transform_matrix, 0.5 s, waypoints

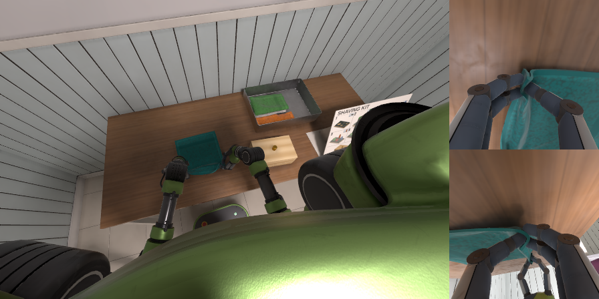R 378 -103 39, 0 54 -84, -98 15 9, 0, tips 0 -5 141, 12 7 144, -12 6 145. L 398 102 31, 0 0 -100, 100 0 0, 0, tips 0 8 143, 12 -9 145, -12 -8 145. Base. Camera 90 -19 860, 41 -13 -90, -31 -95 0
right matrix: -0.174 -0.985 0.001 0.378 -0.827 0.146 0.544 -0.103 -0.535 0.093 -0.839 0.039; gripper: 0.000; thumb: 0.000 -0.005 0.141; index: 0.012 0.007 0.144; middle: -0.012 0.006 0.145
left matrix: 0.000 1.000 0.002 0.398 1.000 0.000 0.002 0.102 0.002 0.002 -1.000 0.031; gripper: 0.000; thumb: 0.000 0.008 0.143; index: 0.012 -0.009 0.145; middle: -0.012 -0.008 0.145
base: 0.000 0.000 0.000

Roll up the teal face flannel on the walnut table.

right matrix: -0.174 -0.985 0.000 0.370 -0.827 0.146 0.543 -0.104 -0.535 0.094 -0.839 0.033; thumb: 0.000 0.006 0.136; index: 0.012 -0.002 0.140; middle: -0.012 -0.004 0.140
left matrix: 0.000 1.000 0.002 0.390 1.000 0.000 0.002 0.102 0.002 0.002 -1.000 0.024; thumb: 0.000 -0.005 0.135; index: 0.012 0.004 0.140; middle: -0.012 0.004 0.140
